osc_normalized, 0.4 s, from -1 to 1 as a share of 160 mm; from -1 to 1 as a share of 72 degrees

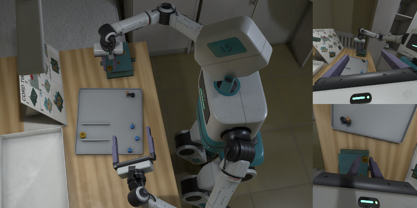R 509 -349 61, 0 1 -100, 100 -1 0, 34. L 438 108 259, 2 -99 -10, -94 -6 33, 128. Base. Camera 491 847 1814, -9 -49 -87, -99 10 5

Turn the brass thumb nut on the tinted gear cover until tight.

[0.001, 0.000, 0.000, 0.000, -0.001, 0.665, 0.46, 0.000, 0.000, 0.000, 0.000, 0.000, 0.000, -1.00, 0.000, 0.000, 0.000]
